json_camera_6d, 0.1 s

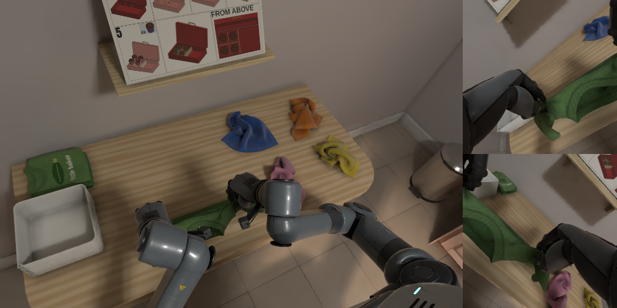R 19 134 831, -9 59 80, -53 -71 46, 1, tips 18 44 120, 25 61 125, 6 61 125, -13 55 121. L -174 186 756, -11 58 81, 42 76 -49, 0, tips 16 -44 121, 24 -57 124, 6 -56 124, -13 -52 121. Base. Camera 1757, 10 -58 -81
{"right": {"position": [0.019, 0.134, 0.831], "rotation": [-0.844, 0.384, -0.374, -0.529, -0.711, 0.463], "gripper": 0.001, "thumb": [0.018, 0.044, 0.120], "index": [0.025, 0.061, 0.125], "middle": [0.006, 0.061, 0.125], "ring": [-0.013, 0.055, 0.121]}, "left": {"position": [-0.174, 0.186, 0.756], "rotation": [0.900, -0.290, 0.326, 0.423, 0.763, -0.489], "gripper": 0.000, "thumb": [0.016, -0.044, 0.121], "index": [0.024, -0.057, 0.124], "middle": [0.006, -0.056, 0.124], "ring": [-0.013, -0.052, 0.121]}, "base": [0.000, 0.000, 0.000]}

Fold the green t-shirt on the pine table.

{"right": {"position": [0.027, 0.120, 0.817], "rotation": [-0.849, 0.378, -0.370, -0.522, -0.715, 0.466], "gripper": 0.000, "thumb": [0.021, 0.069, 0.106], "index": [0.023, 0.039, 0.116], "middle": [0.006, 0.050, 0.119], "ring": [-0.013, 0.054, 0.121]}, "left": {"position": [-0.167, 0.176, 0.741], "rotation": [0.900, -0.292, 0.322, 0.423, 0.763, -0.489], "gripper": 0.000, "thumb": [0.022, -0.073, 0.105], "index": [0.022, -0.037, 0.115], "middle": [0.006, -0.046, 0.120], "ring": [-0.013, -0.052, 0.121]}, "base": [0.000, 0.000, 0.000]}
